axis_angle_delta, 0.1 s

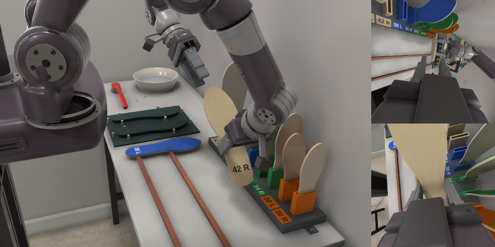R 438 -157 148, 0 64 -77, 100 0 -1, 56. L 410 2 271, 26 -74 -63, -1 -65 76, 34. Base. Camera 68 -828 598, 30 84 -46, 94 -34 0

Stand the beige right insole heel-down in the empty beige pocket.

right position: -0.3 0.5 0.2; rotation: -0.81 -0.59 -0.06 0.3; gripper: 5.2
left position: -0.3 0.5 0.1; rotation: -0.87 -0.48 -0.08 0.3
base: -0.1 0.1 0.0
